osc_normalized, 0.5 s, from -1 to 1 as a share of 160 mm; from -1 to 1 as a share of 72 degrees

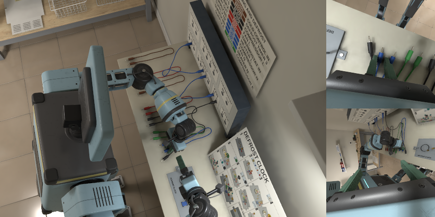R 406 -232 388, 2 84 -55, 23 -54 -81, 110. L 405 -18 15, -40 -5 -91, -12 99 0, 20. Base. Camera 257 -527 1623, 10 41 -91, 96 -29 -2

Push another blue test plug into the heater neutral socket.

[0.000, 0.000, 0.000, 0.000, 0.000, 0.000, -1.00, 0.001, -0.001, 0.008, 0.004, -0.004, 0.000, 1.00, 0.000, 0.000, 0.000]
